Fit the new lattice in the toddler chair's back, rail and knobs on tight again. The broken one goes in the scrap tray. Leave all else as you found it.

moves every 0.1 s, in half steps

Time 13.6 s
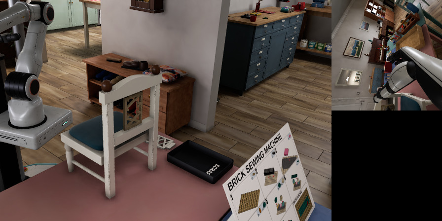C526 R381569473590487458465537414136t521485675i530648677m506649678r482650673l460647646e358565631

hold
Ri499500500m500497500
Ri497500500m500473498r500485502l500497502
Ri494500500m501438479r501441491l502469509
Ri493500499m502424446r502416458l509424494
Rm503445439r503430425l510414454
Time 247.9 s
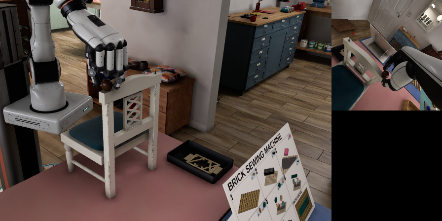C526 R465581456500600500591500459016t510540677i533591679m509563606r486558594l470557584e386533557

Rt486510500i513491500
Rt494509499i505492499
Rt502508500i498492499
Rt506508499i495492498
Rt507504500i496495499
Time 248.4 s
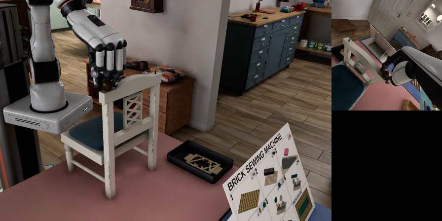C526 R465581456500600500591500459000t502550677i539580678m509563606r486558594l470557584e386533557

Ri497498499
Rt507502500i496499499
Rt509501500i495499499
Rt510501499i493500499
Rt512501499i492499499
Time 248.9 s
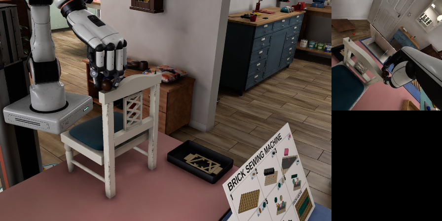C526 R465581456500600500591500459006t508546677i534584679m509563606r486558594l470557584e386533557

Rt512502498i492498498
Rt511504498i492497498
Rt509505498i494496498
Rt504499500i496501500
Rt502496500i499503500
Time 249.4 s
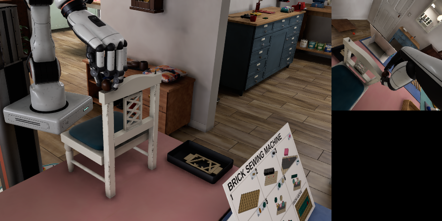C526 R465581457500600500591500459012t521543676i522589679m509563606r486558594l470557584e386533557

Rt500495500i500504500
Rt496496500i504503500
Rt488500500i511500500
Rt482506500i516494500
Rt483510500i516491500
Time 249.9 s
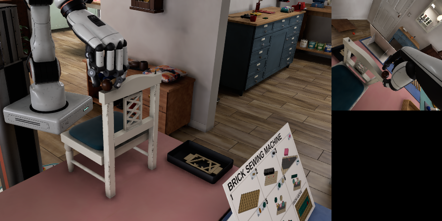C526 R465581456500600500591500459013t506541676i537589679m509563606r486558594l470557584e386533557

Rt491510500i508491499
Rt500509500i501492499
Rt505508500i495492499
Rt506506500i495493499
Rt506503500i496497499
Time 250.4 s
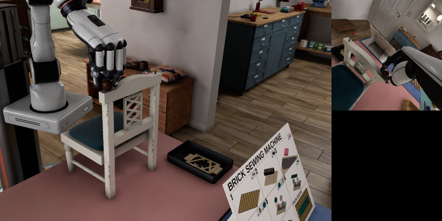C526 R465581456500600500591500459000t503550677i539580679m509563606r486558594l470557584e386532557

Rt507502500i497498499
Rt508501500i495499499
Rt510501499i494500499
Rt511501499i492500499
Rt512502498i492499498
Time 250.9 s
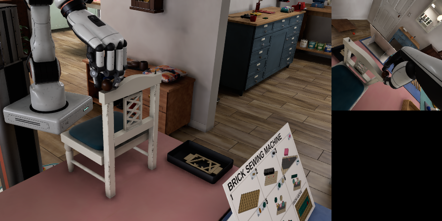C526 R465581457500600500591500459008t511545677i531586679m509563606r486558594l470557584e386533557

Rt511503498i492497498
Rt510505499i493496499
Rt508505499i496495499
Rt503497500i498502500
Rt501494500i500504500
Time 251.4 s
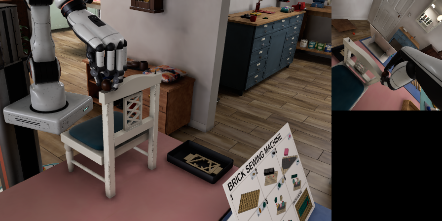C526 R465581457500600500591500459014t522542676i522590679m509563606r486558594l470557584e386533557

Rt498495500i502504500
Rt491498500i508501500
Rt484504500i515496500
Rt482509500i517492500
Rt487510500i511491499
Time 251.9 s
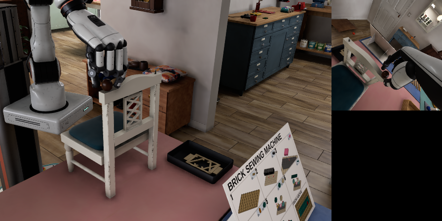C526 R465581456500600500591500459013t506542677i538589679m509563606r486558594l470557584e386533557

Rt496509500i503492499
Rt503508500i497492499
Rt506508500i495493499
Rt506504500i496496499
Rt507503500i497498499
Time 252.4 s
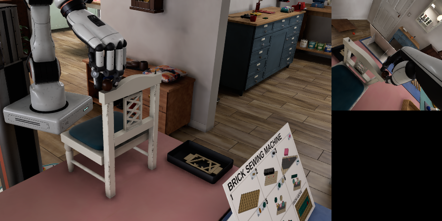C526 R465581456500600500591500459000t503551677i538580679m509563606r486558594l470557584e386532557

Rt508502499i496499499
Rt509501499i494499499
Rt511501499i493499499
Rt512502499i492499498
Rt512503499i492498498
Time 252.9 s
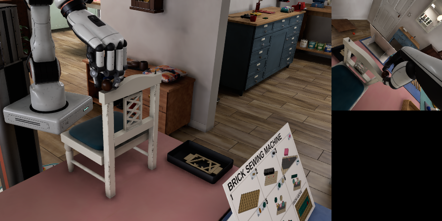C526 R465581457500600500591500459010t513544677i529587679m509563606r486558594l470557584e386533557

Rt511504498i493496498
R499498501i494495498
Rt503498500i496501500
Rt501495500i499504500
Rt500495500i501504500
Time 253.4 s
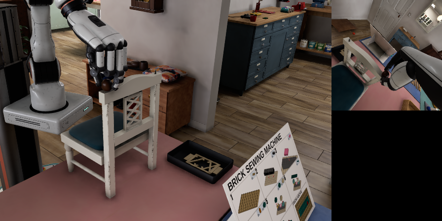C526 R465581456500600500591500459016t521540677i522591679m509563606r486558594l470557584e386533557

Rt494497500i506503500
Rt487502500i513499500
Rt482507500i517493500
Rt484510500i514491500
Rt492509500i506491500
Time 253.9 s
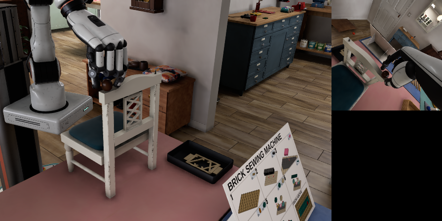C526 R465581456500600500591500459007t501545677i542586679m509563606r486558594l470557584e386533557

Rt501509500i499492499
Rt506508499i495492498
Rt507505500i496495499
Rt506503500i497497500
Rt507502500i496498499
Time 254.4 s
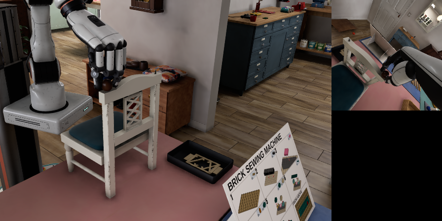C526 R465581456500600500591500459000t503550677i538580679m509563606r486558594l470557584e386532557

Rt509501499i495499498
Rt510501499i493500498
Rt511501499i492500499
Rt512502499i492498499
Rt512504499i493497499
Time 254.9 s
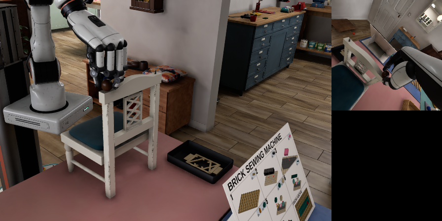C526 R465581457500600500591500459010t513544677i529587679m509563606r486558594l470557584e386533557

Rt510505499i494496499
Rt505499500i496501500
Rt502497500i498503500
Rt500495499i499504499
Rt497496499i503503499
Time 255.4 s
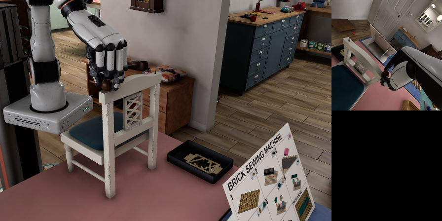C526 R465581456500600500591500459017t521539676i522592679m509563606r486558594l470557584e386533557

Rt490499500i510500500
Rt484505500i516495500
Rt483509500i516491500
Rt489510500i509491500
Rt498509500i502492500
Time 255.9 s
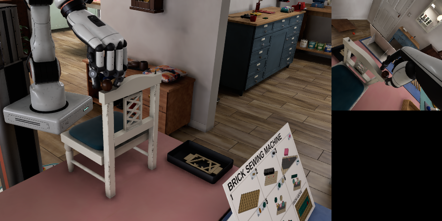C526 R465581456500600500591500459007t501546677i542585679m509563606r486558594l470557584e386533557

Rt504508500i496493499
Rt506507499i495493498
Rt506504500i496497499
Rt507502500i497498499
Rt508501500i496499499
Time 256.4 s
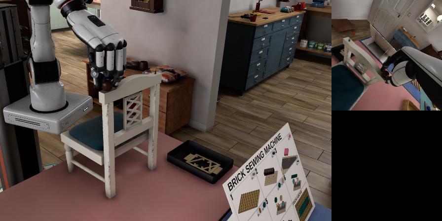C526 R465581456500600500591500459002t504549677i538581679m509563606r486558594l470557584e386532557

Rt509501499i494499498
Rt511501499i493499499
Rt512502499i492499499
Rt512503499i492498499
R499498501t510504498i492496498
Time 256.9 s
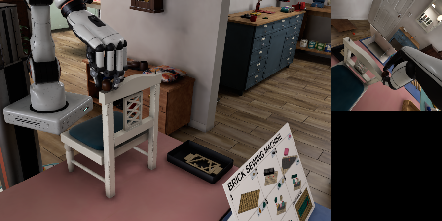C526 R465581456500600500591500459010t515543677i528588679m509563606r486558594l470557584e386533557

Rt508505498
Rt503498500i497502500
Rt501495500i499505500
Rt499495500i501504500
Rt493497500i507502500
